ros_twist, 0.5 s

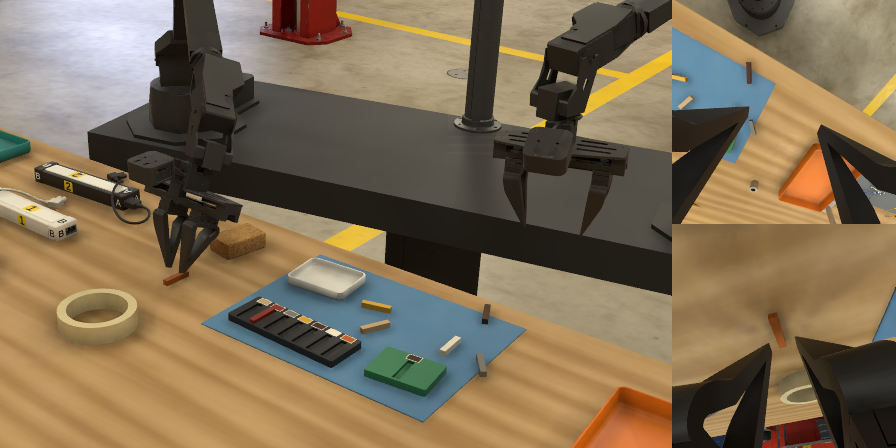R 518 -192 28, 39 -9 -92, 24 97 1, 24. L 426 287 156, 1 2 -100, -5 100 2, 66. Camera 1523 501 657, -82 -37 -43, -43 90 3

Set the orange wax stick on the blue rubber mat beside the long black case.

right_twist: {linear: {x: -0.005, y: -0.005, z: -0.019}, angular: {x: -0.01, y: 0.01, z: -0.04}}
right_gripper: {position: 0.024}
left_twist: {linear: {x: 0.000, y: 0.000, z: 0.000}, angular: {x: 0.00, y: 0.00, z: 0.00}}
left_gripper: {position: 0.066}
